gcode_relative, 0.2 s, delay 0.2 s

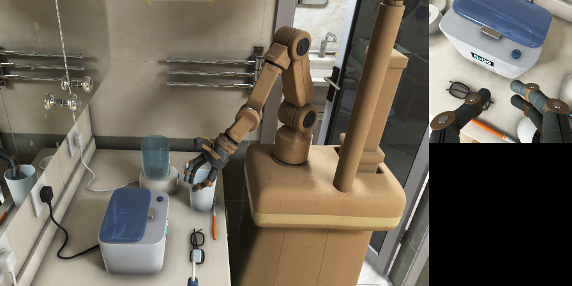R 357 174 1022, 60 21 -77, 46 -88 12, 22, tips 0 -18 122, 10 17 123, -10 18 123. Camera 352 974 1608, -5 -86 -50, -100 3 5

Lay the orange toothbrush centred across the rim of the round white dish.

G91 G1 X-6.7 Y-3.3 Z-13.1 A-3.8 B3.2 C6.4 S21.7
